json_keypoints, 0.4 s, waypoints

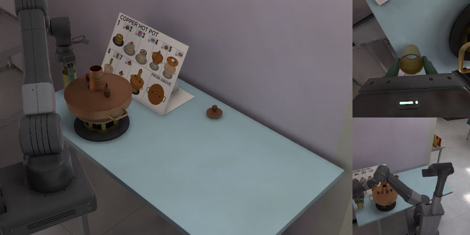R 296 575 103, 0 1 -100, 0 -100 -1, 59. Base. Camera -101 -1224 1262, 35 71 -61, 89 -45 0
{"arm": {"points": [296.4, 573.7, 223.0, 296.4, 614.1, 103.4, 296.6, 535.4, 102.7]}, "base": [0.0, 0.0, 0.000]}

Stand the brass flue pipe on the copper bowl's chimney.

{"arm": {"points": [302.4, 538.0, 363.7, 302.3, 573.2, 243.9, 302.5, 504.7, 243.4]}, "base": [-0.2, 0.1, 0.000]}
